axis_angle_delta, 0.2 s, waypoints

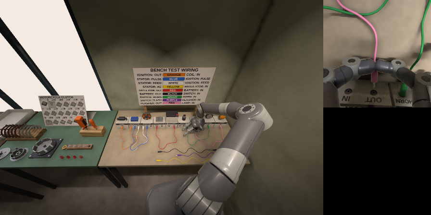R 554 -299 33, -4 3 -100, 17 99 2, 0, tips 0 -14 158, 30 99 174, 0 6 161, -30 99 174. Base. Camera 21 137 907, 71 -17 -68, -23 -97 0

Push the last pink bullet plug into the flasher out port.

position: 0.8 -0.1 0.0; thumb: 0.0 1.7 -1.1; index: 0.0 -0.2 0.1; middle: 0.0 -2.6 -2.0; ring: 0.0 -0.2 0.2
base: 0.0 0.0 0.0
